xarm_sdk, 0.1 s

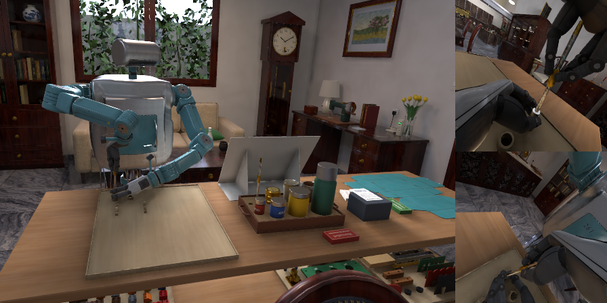R 442 -145 965, 0 0 -100, -98 -18 0, 4, tips 14 33 124, 24 52 126, 6 52 125. L 443 -148 865, -52 -74 -42, -82 57 0, 9, tips 15 -35 124, 24 -57 125, 7 -60 125. Base. Camera 1660 -302 1391, -85 45 -28, 45 89 6
right.set_servo_cartesian([442.2, -145.5, 965.3, -180.0, -0.2, -79.7])
right.set_gripper_position(34)
right.move_thumb(14.4, 33.1, 124.3)
right.move_index(23.6, 52.2, 125.7)
right.move_middle(5.7, 51.8, 125.2)
left.set_servo_cartesian([443.4, -147.8, 865.0, 179.9, -65.1, -124.9])
left.set_gripper_position(78)
left.move_thumb(14.7, -34.6, 124.0)
left.move_index(24.0, -57.1, 124.8)
left.move_middle(6.8, -59.8, 125.3)
base.move(0.0, 0.0, 0.0)

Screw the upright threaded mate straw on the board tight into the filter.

right.set_servo_cartesian([441.7, -147.7, 964.2, -180.0, -0.2, -105.5])
right.set_gripper_position(0)
right.move_thumb(15.9, 46.4, 120.4)
right.move_index(21.6, 44.5, 122.7)
right.move_middle(5.4, 45.6, 122.1)
left.set_servo_cartesian([443.4, -148.1, 864.6, 179.7, -65.4, -124.6])
left.set_gripper_position(0)
left.move_thumb(16.7, -54.6, 116.0)
left.move_index(22.1, -48.8, 121.4)
left.move_middle(6.1, -51.3, 122.0)
